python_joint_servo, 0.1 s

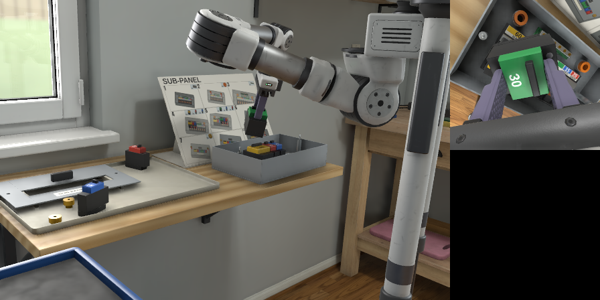R joints -38 108 76 132 84 81 -128, 585 -210 189, 28 -15 -95, 47 -84 27, 43. Torso joints 638. Base. Camera 58 1036 407, 44 -87 -24, -89 -46 4
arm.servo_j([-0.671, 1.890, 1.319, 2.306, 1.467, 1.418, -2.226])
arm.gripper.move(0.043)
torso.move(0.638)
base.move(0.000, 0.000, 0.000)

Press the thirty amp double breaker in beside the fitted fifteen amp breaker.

arm.servo_j([-0.478, 1.919, 1.360, 2.190, 1.357, 1.463, -2.628])
arm.gripper.move(0.033)
torso.move(0.637)
